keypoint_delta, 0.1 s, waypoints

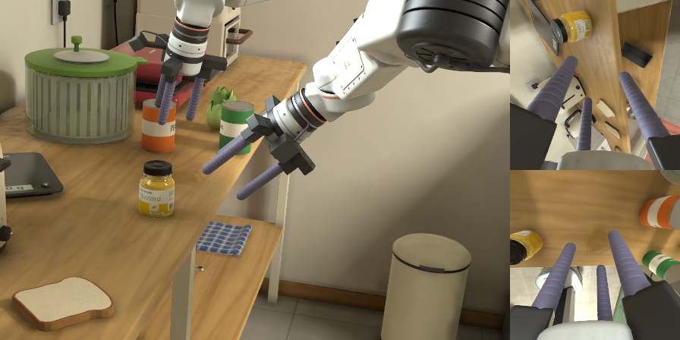R -124 431 1544, -18 96 19, -65 -27 71, 59. L -11 450 1281, -69 70 17, 68 71 -17, 74. Camera 573, 3 33 94, 100 -8 0

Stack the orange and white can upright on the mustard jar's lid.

R513505571474500531481476525 L514484472502501500501502500
